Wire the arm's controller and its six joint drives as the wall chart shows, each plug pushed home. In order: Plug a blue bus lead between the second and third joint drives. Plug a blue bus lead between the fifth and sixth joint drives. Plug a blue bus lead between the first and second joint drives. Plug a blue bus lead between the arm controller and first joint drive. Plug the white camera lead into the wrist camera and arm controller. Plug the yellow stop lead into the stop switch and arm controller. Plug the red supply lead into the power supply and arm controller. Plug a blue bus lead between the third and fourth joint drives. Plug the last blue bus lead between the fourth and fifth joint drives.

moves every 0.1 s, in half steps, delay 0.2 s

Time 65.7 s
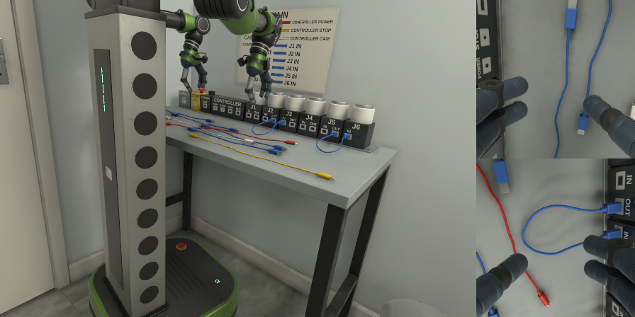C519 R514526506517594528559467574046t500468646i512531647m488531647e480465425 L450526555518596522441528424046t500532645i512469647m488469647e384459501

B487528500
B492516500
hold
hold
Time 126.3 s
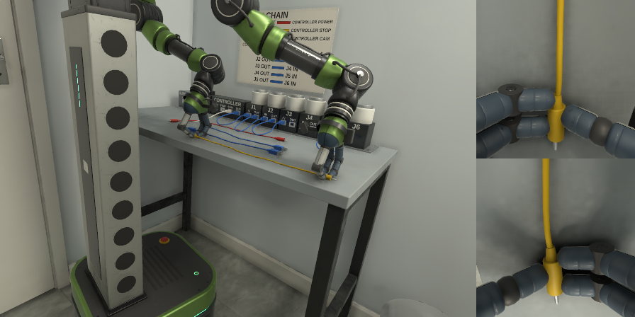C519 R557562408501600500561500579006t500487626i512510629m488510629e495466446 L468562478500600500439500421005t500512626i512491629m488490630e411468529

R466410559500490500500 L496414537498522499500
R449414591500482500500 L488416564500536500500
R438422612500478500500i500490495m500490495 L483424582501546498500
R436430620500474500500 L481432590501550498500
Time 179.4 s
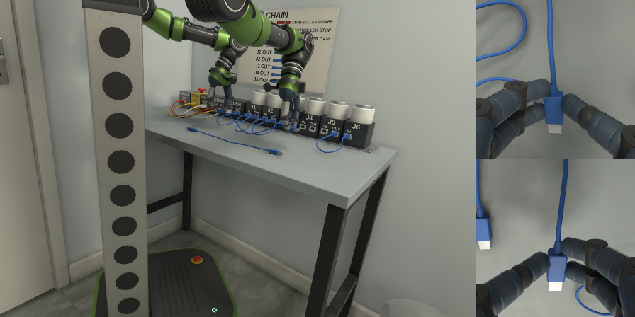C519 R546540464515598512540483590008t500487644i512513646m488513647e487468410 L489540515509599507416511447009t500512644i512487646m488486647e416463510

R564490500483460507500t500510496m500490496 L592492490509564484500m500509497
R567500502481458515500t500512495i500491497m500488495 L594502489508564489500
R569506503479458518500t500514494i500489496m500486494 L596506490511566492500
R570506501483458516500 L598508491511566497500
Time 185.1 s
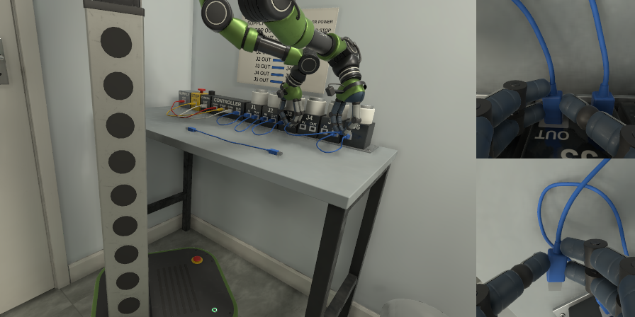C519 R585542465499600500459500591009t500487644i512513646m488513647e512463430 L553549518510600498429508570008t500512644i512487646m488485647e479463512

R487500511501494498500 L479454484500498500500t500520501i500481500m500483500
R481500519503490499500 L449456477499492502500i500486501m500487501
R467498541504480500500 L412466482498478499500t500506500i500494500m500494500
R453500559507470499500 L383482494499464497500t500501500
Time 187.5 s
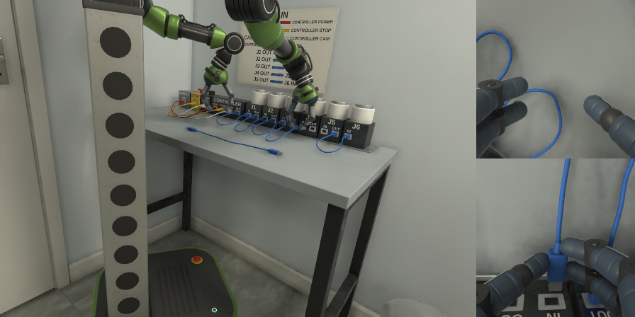C519 R559549505493599510412489547009t500487644i512513646m488514647e505462438 L484541519513599501401513497046t500532645i512469646m488469646e411461510

R512500516499502497500
R512500516
R509500514
R508498511
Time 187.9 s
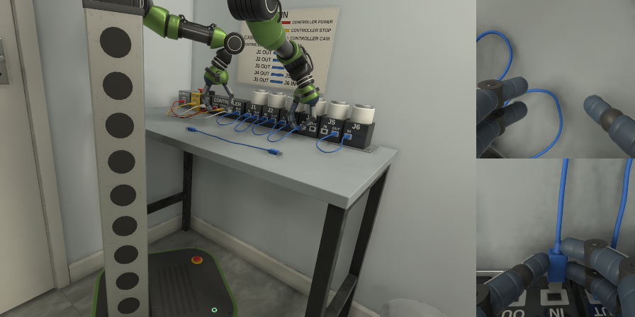C519 R561549507495599510412491547009t500487644i512513646m488514647e507461442 L484541519513599501401513497046t500532645i512469646m488469646e411461510

R507498508
R508498506
R506498506t500511496i500491497m500488496
Rt500513495i500490496m500487495 L498500499
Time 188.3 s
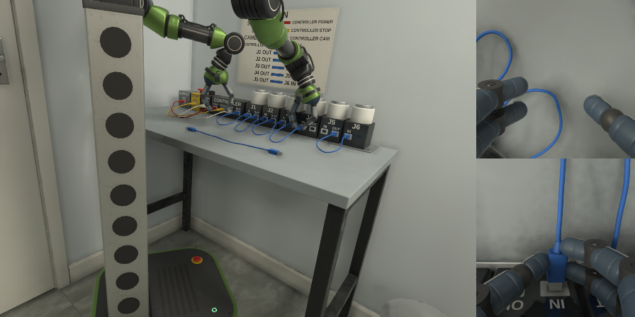C519 R562550509495599509413491548009t500487644i512513646m488514647e508460444 L484541519513599501401513497046t500532645i512469646m488469646e411461510

Rt500514494i500489496m500485494
hold
hold
R505498507
R508496511
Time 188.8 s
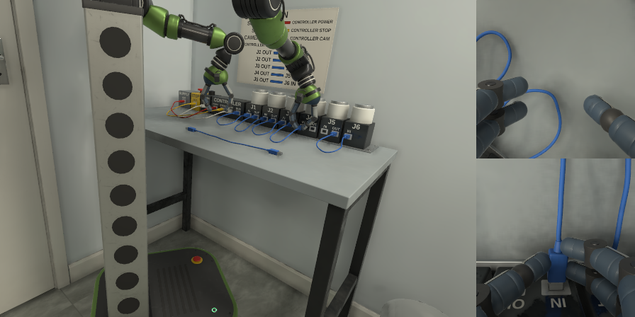C519 R562550509494599509412491547008t500488644i512513646m488514647e508460444 L484541519513599501401513497046t500532645i512469646m488469646e411461510

R512496516
R512496516
R515496519
R515496522
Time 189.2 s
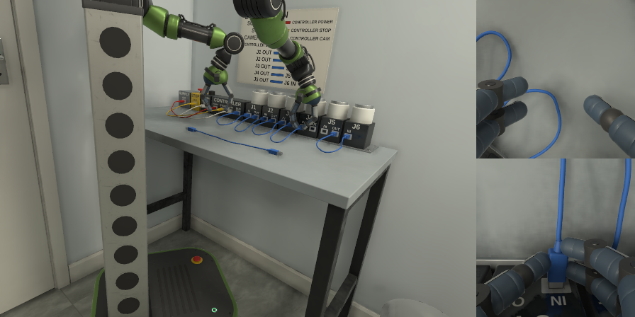C519 R563550509494599509413491547008t500488644i512513646m488514647e509459445 L484541519513599501401513497046t500532645i512469646m488469646e411461510

R517496523
R520494527
hold
hold
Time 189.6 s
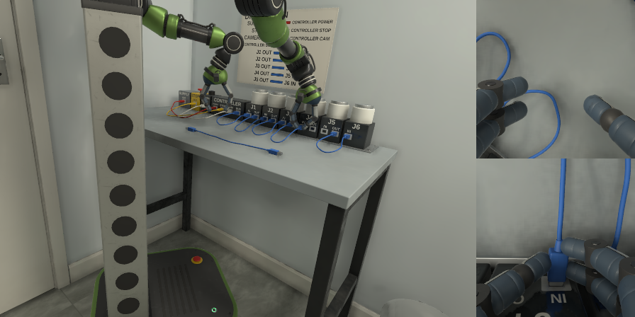C519 R563550510494599508412490547008t500488644i512513646m488514647e510458447 L483541518513599502401513497046t500532645i512469646m488469646e411461510

R509498512
R505498507
R501500503 L502500501
R498500499
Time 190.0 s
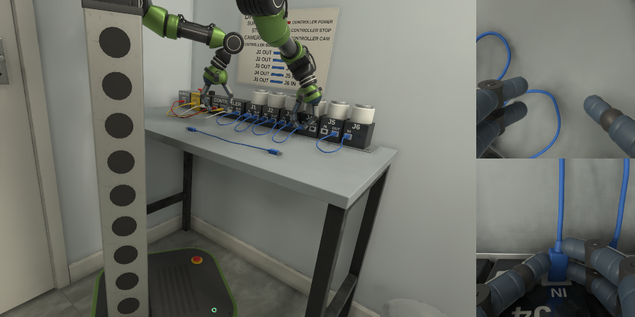C519 R564549511494599509412490547008t500488644i512513646m488514647e510458447 L483541519513599501401513497046t500532645i512469646m488469646e411461510

R498500499
R498500499
hold
hold
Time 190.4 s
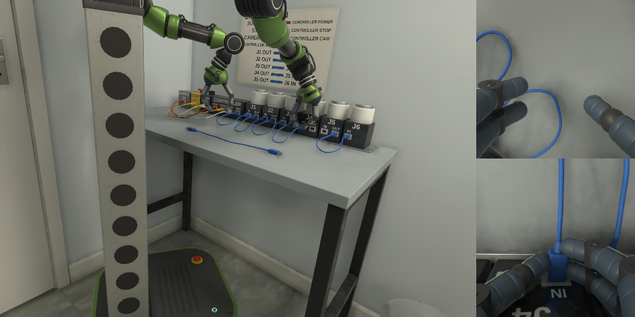C519 R564549510494599509413491547008t500488644i512513646m488514647e509459446 L484541519513599501401513497046t500532645i512469646m488469646e411461510

R497496501t500513494m500486494 L497498496502498501500
R496492503t500505497i500496498m500493497 L497500496502496501500
R495480502t500491500i500509500m500507499 L496500495501494503500
R492468498500502500500t500482501i500517500m500516499 L492500494499492502500
R487460486500514500500t500481502i500519501m500518500 L485500485499484502500
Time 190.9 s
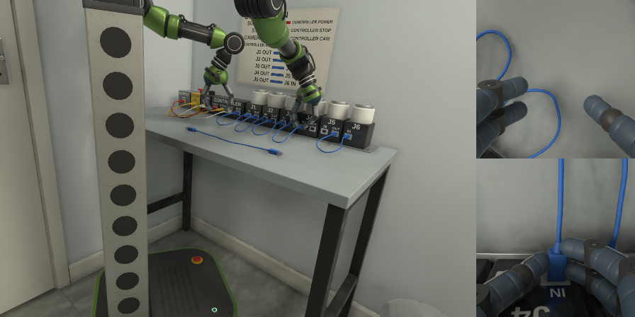C519 R563549511494599509413491548011t500486644i512513646m488514647e509459445 L484541519512599502401512495046t500532645i512469646m488469646e411461510

R480466469498528499500t500486501 L479500480501476503500
R470474450499546497500t500494500i500506500m500506500 L475500475503470504500
R464484433497558496500 L476502473502470505500
R456494422496564498500 L478502477500474504500
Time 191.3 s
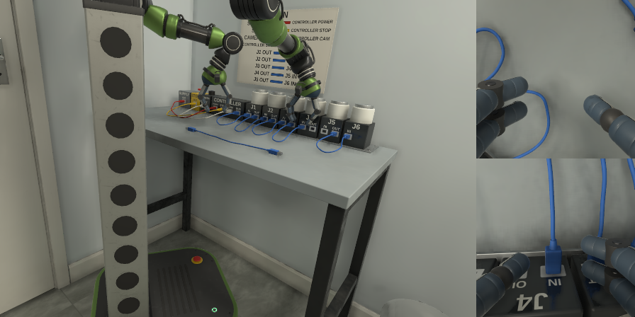C519 R561543507497599510420491559046t500468646i512531647m488531647e506461441 L481541516510599504402511483046t500532645i512469646m488469646e409460511

R454500416496568498500 L483504482498478504500
R453502414496568500500 L486504483499480502500
R453504414496568500500 L486504483499482502500
R453504414496568500500 L485504485501482503500
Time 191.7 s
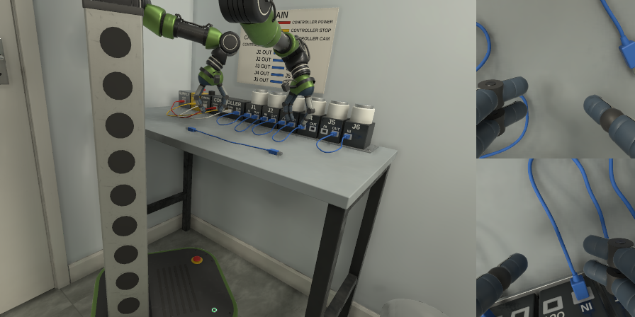C519 R553542493502600509448493585046t500468645i512531646m488531646e500465431 L478542513508600505405509469046t500532645i512469646m488469646e408459512

R452504413496568500500 L483504484501482503500
R452504413496568500500 L485504485501482503500
R453504414498568499500 L485504485499482502500
R453506414506568497500 L485504485498482504500
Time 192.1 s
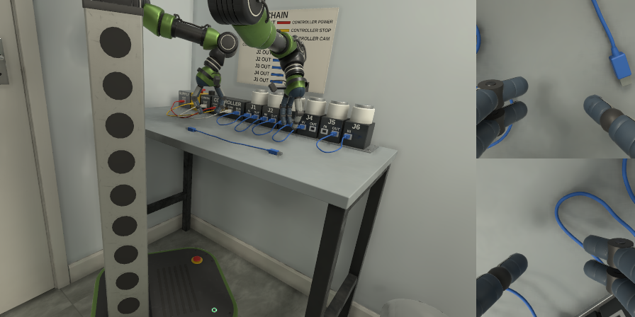C519 R546543479505600506486495599046t500468645i512531646m488531646e495467422 L475543511505600506409508459046t500532645i512469646m488469646e406459513

R454508416510566494500 L483506484498482504500
R455512419510564494500 L478512477498474504500
R458520423508560498500 L470520470500462504500
R461528429503556504500 L460528460498450508500
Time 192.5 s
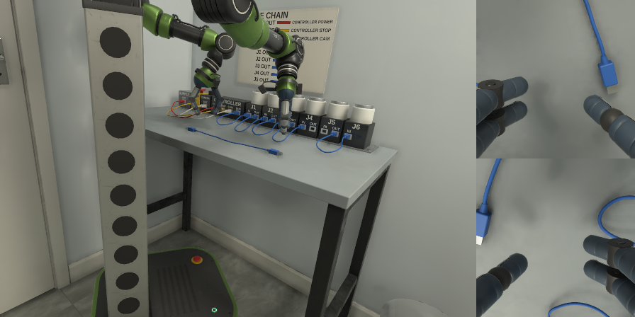C519 R538544465511599507524491597046t500468645i512531646m488531646e487468410 L473544508503600506414505449046t500532645i512469646m488469646e405458514

R464534435497552505500 L456534456496442507500
R471532448494542506500 L458532459496446507500
R478526461494532506500 L467526469495458504500
R487516477497518505500 L480514482496474503500
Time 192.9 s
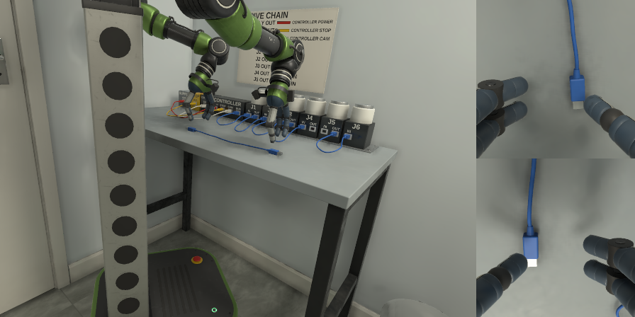C519 R532549453511599504553491584046t500468645i512531646m488531646e482468404 L466549501497600505433502425046t500532645i512469646m488469646e402456517

hold
hold
L501500498
hold
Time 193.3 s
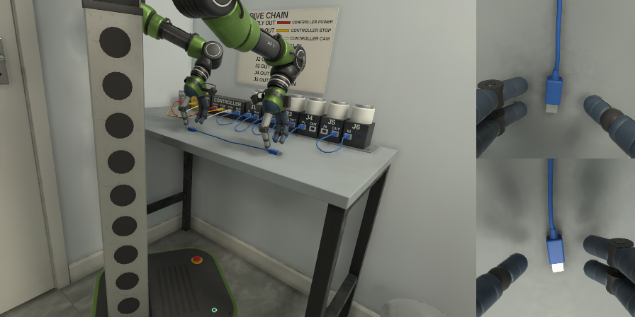C519 R530551450509600502560494580046t500468645i512531646m488531646e481468403 L463551499495600503442500418046t500532645i512469646m488469646e400455517

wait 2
R499506502497500501500t500504500i500496500m500496500 L502508501500502500500t500496500i500504500m500504500
R500514504495498504500i500495500m500495500 L502516501m500505500
R500524504493498505500t500505500 L502528501t500496500i500504500
R501532503492498507500t500505500i500495500m500495500 L499532502500502500500t500496500i500504500m500505500
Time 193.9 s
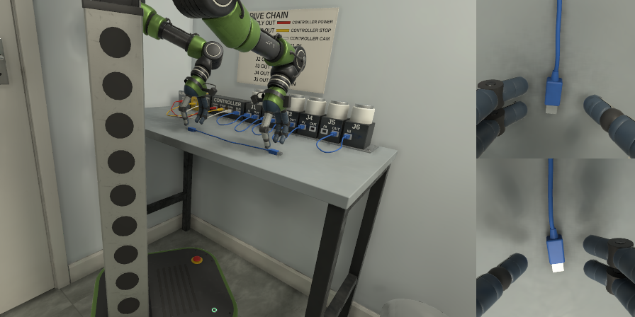C519 R530552451508600501560494580044t500469645i512530646m488530646e482468404 L464551499495600503442500419043t500531645i512470646m488470646e401456517

R500530500t500505500i500496500m500496500 L500530500t500496500i500504500m500505500
R500522500t500504500i500496500m500496500 L500522500t500496500i500504500m500505500
Rt500504500i500496500m500496500 Lt500496500i500504500m500505500
Rt500504500i500496500m500496500 Lt500496500i500504500m500505500
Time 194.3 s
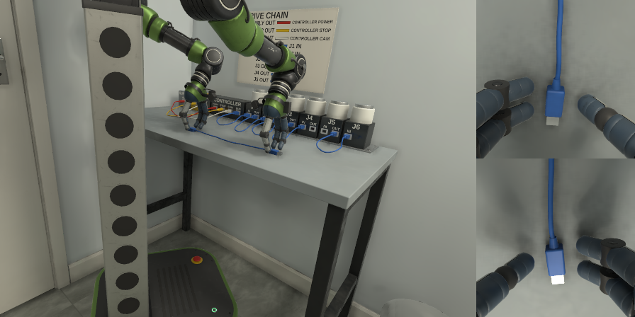C519 R531557451505600497559500581032t500475645i512524646m488524646e485468408 L464557499495600503441500419033t500526645i512475646m488476646e403457517

R499502497t500504500i500496500m500496500 L498502499t500496500m500505500
Rt500504500i500496500m500496500 L498502499500500500500t500496500i500504500m500505500
Rt500504500i500496500m500496500 Lt500496500m500505500
Rt500504500i500496500m500496500 Lt500496500i500504500m500505500
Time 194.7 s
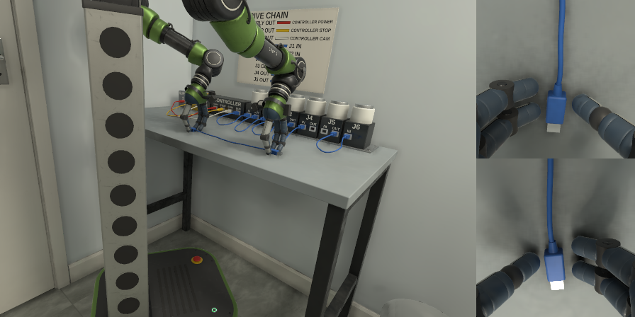C519 R531557451505600497559499581024t500479645i512521646m488520646e485468408 L464557499496600503441500419025t500522645i512478646m488482646e403457517

Rt500504500m500496500 Lt500496500m500505500
Rt500504500i500496500m500496500 Lt500496500i500503501m500505500
Rt500504500m500496500 Lt500496500i500503501m500505500
Rt500504500i500496500m500498500 Lt500501501i500504501m500500499
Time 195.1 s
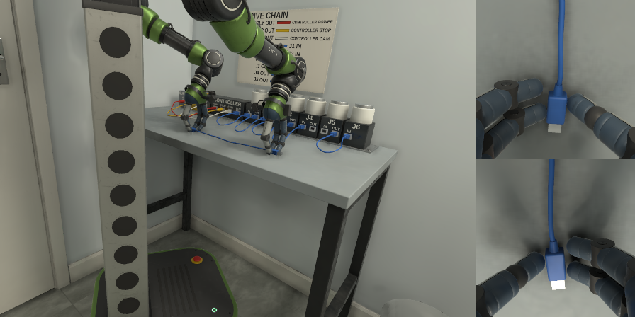C519 R531557451505600497559500581016t500483645i512517646m488516646e485468408 L464557499496600503441500419016t500518645i512482646m488487647e403457517

Rt500499500i500496501m500501500 Lt500501500i500504500m500499499
Ri500499501 Li500505500
Rt500506498i500497499m500494498 Lt500501500i500505500
Rt500513495i500494497m500490496 Li500505500
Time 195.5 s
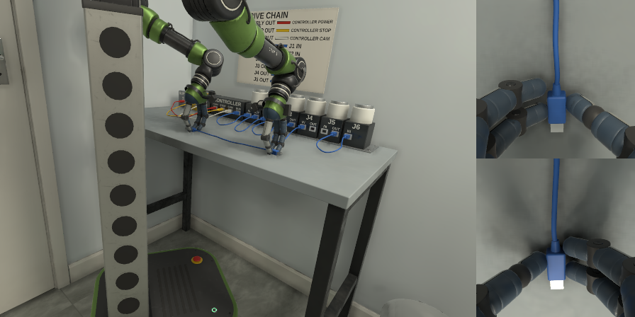C519 R531557451505600497559500581014t500484646i512514647m488515647e485468408 L464557499496600503441500419015t500517646i512485647m488486646e403457517

Rt500518492i500491496m500486495 Li500504500
Rt500516493i500490496m500488495 Li500504500
Rt500514494 Li500504500
Rt500513495m500487495 Lt500496499i500502499m500502499
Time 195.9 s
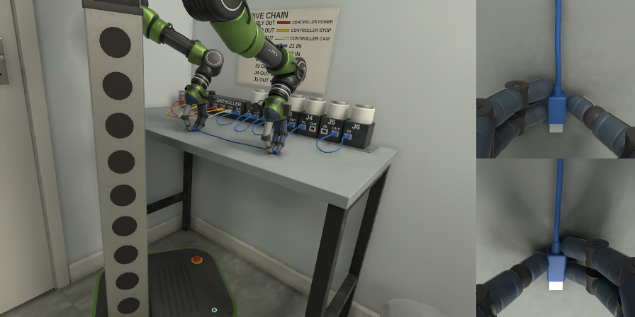C519 R531557451505600497559500581009t500487644i512513646m488514646e485468408 L464557499496600503441500419013t500518645i512489646m488486646e403457517

Rm500488495 Lt500490497i500506498m500507498
Lt500485494i500510496m500511496
Lt500485494i500511496m500511496
Lt500485494m500511496
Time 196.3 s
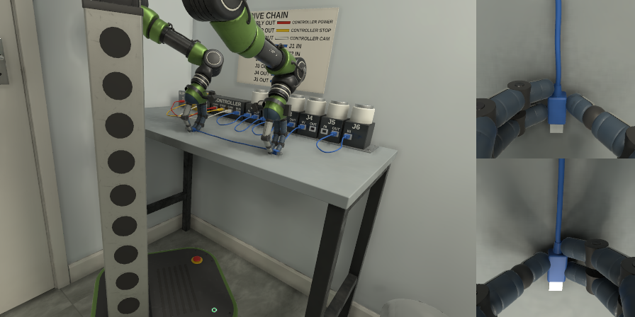C519 R531557451505600497559499581009t500487644i512513646m488514646e485468408 L464557499496600503441500419010t500516645i512490646m488487646e403457517

R498496499 L498496499t500486494
R497468501507500495500 L502468496
R502436501514496487500t500511495i500492497m500489496 L514438496500506500500i500511495
R527420501516486483500t500509497i500494498m500491497 L548420494501522498500
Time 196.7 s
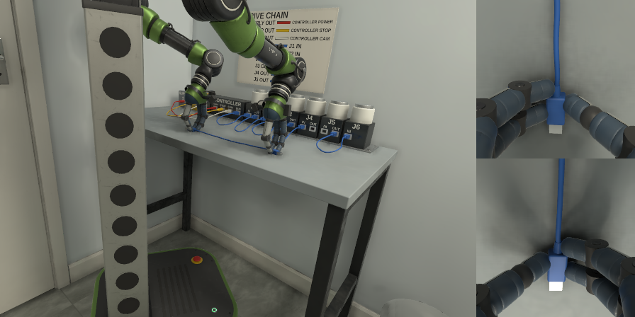C519 R531557451505600497559499581009t500487644i512513646m488514646e485468407 L464557499496600503441500419008t500514644i512490646m488487646e403457517

R555422500513474484500t500509496 L587422495501542498500
R580434500508466489500t500511495i500492497m500489496 L619432494502556496500
R594444498502462492500t500513494i500491496m500488495 L632444496503562495500
R596458499495462497500i500490496m500487495 L629456497503562486500
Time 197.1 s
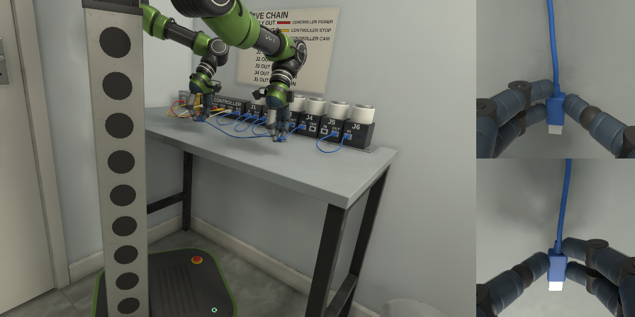C519 R536545452513599506551488585009t500487644i512513646m488514646e480468403 L473545498497600504430501429008t500514644i512490646m488487646e409460519

R593468500490462501500 L620468496502560476500
R588482502485462510500 L616482496502560471500
R589492500483462516500 L617494497504560472500
R592500502483462514500 L624502497506562476500
